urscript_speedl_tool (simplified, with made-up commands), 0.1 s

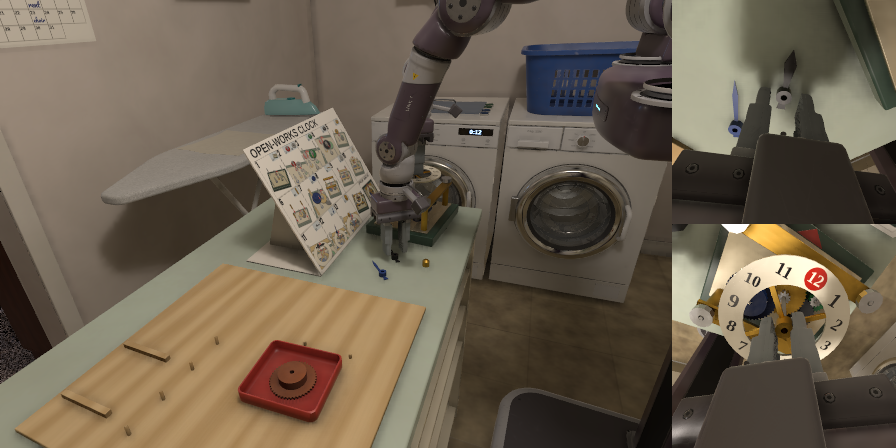R 172 328 946, 0 100 0, -16 0 99, 17. L 102 447 777, -1 100 0, 97 1 24, 27. Base. Camera 478, -3 44 90, 100 6 0

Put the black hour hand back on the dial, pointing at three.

right: speedl(in_tool([-0.001, 0.004, 0.026, 0.02, -0.05, -0.04]), a=5)
right: rq_move(254)
left: speedl(in_tool([0.000, 0.003, 0.018, 0.00, 0.00, 0.00]), a=5)
left: rq_move(183)
set_base([0.000, 0.000, 0.00])
